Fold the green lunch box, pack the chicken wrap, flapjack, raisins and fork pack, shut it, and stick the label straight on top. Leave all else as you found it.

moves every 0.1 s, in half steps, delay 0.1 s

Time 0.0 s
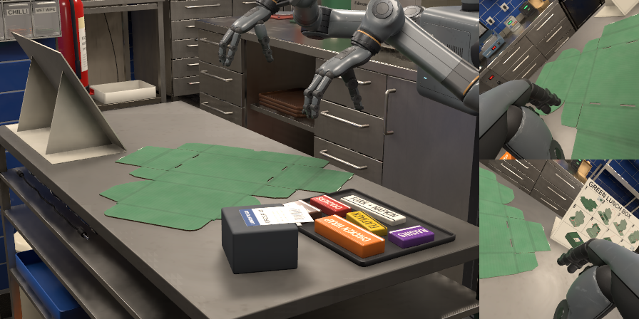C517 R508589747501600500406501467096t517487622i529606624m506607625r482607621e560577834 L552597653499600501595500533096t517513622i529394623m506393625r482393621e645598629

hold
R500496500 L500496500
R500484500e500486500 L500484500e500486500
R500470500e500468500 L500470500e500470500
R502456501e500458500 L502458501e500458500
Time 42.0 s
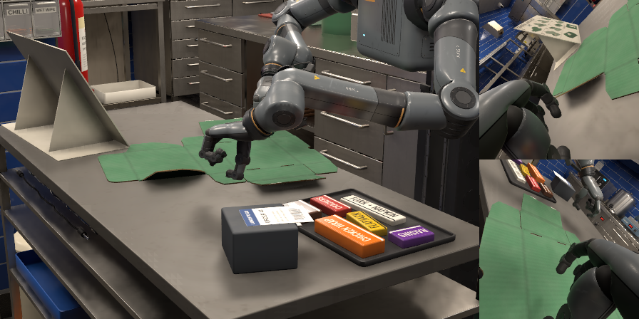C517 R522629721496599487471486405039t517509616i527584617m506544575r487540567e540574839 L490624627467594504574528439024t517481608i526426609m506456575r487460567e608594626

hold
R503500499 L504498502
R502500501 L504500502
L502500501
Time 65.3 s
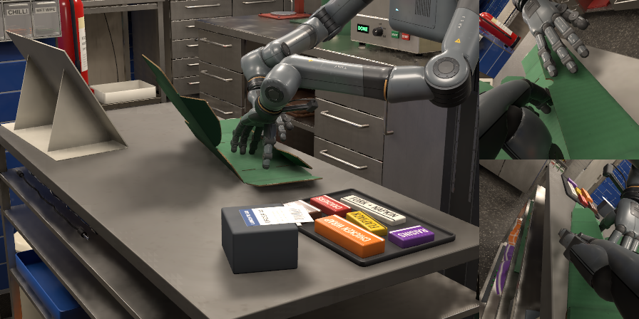C517 R522641737499599488516488402028t558603574i533642597m506653602r477652586e566578836 L511636690484599497535503407096t517512621i529395624m506393624r482393621e609582645

Rr501489514
Rr501489515 Lm500505502
Rr501488515 Li500501500
Rr502487516
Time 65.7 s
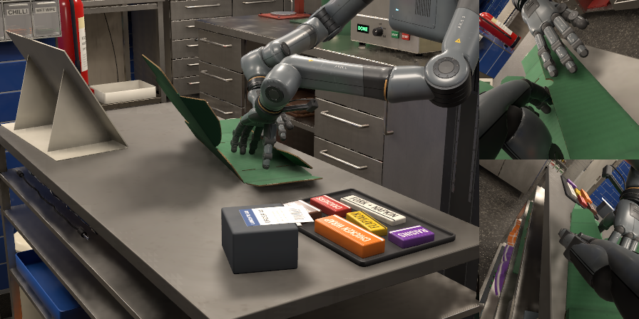C517 R522641737499599487516487402028t558603574i533642597m506653602r477651588e566578836 L511636690484599497535503407096t517512622i529394623m506393625r482393621e609582645

Li500502500
R496518500r502486516 Li500504501m500505501
Rr502485517 Lt502497501i500505502
Rr502484517 Li499506502
R496516500r502484518 Li499508502
R496492505516500494500r502483518 Li499508502
R502464510516498494500r502482519 Li499510503
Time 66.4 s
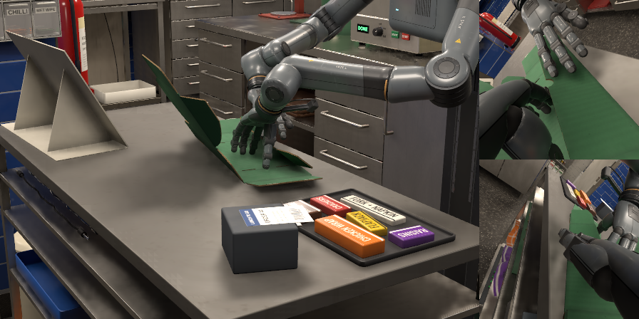C517 R522640737498599486516487402028t558603574i533642597m506653602r478648592e566578836 L511636690484599497535503407096t517512622i529396624m506394625r482393621e609582645

R525458518513498495500r502482517 Li499511503
R555468524r501489509
R568490530r501496503 L505524493i499511502
R562504532502498496500 Li499512502
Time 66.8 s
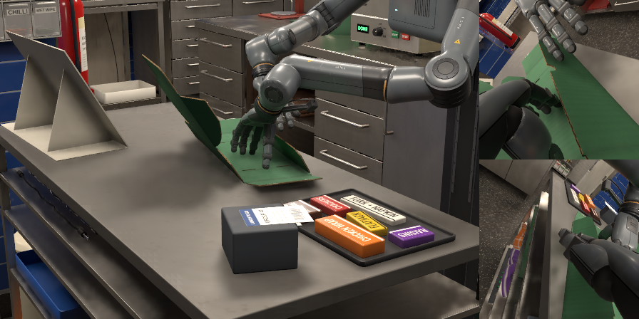C517 R528632740500600491518491402028t558603574i533642597m506653602r480630611e567573841 L511636690485599498535503406096t517512622i529397624m506394625r482393621e609582645

R520486548493492495500r499512490 Lm500503500
R470460563487486494500r498514487
R433448558489488495500r499511488 Li499512503m500502500
R414452541495496498500r499505494 Li499513503m500501500
